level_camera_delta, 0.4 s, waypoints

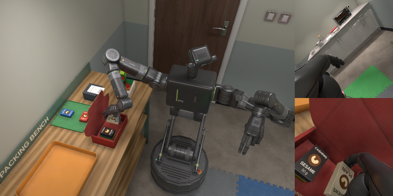R -203 1202 1013, 7 98 18, -96 2 27, 79, tips 15 0 124, 24 93 126, 7 94 125, -10 43 55, -22 42 51. L 457 893 616, -8 98 -20, 45 21 87, 96, tips 15 12 123, 24 -106 124, 6 -106 125, -10 -40 66, -21 -39 60. Base. Camera 1311, 1 70 71, 100 -2 0

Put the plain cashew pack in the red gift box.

R497530509502502500486t500512501i499494500m500494500r500500500l500500500 L501500500500500500500t500500500r500500500l500500500 B500500500
